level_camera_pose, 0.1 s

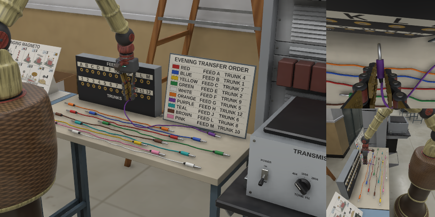R -154 682 1906, 5 100 6, 91 -2 -42, 13. Base. Camera 803, 0 36 93, 100 1 0
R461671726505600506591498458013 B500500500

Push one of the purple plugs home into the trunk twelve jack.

R469669722504600506585500448000
